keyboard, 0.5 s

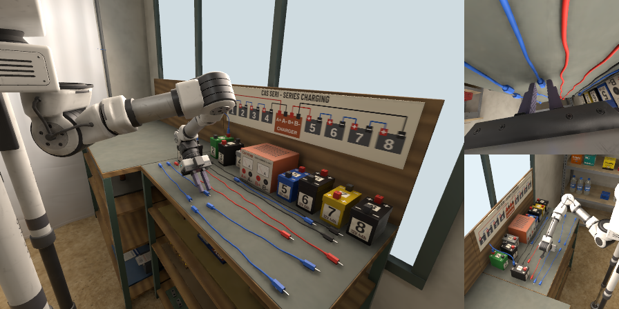R -87 389 711, 43 71 -55, 79 0 62, 21. Base. Camera 410, 1 33 94, 100 -4 0

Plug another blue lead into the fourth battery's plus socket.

> d3 f4 s3 x21
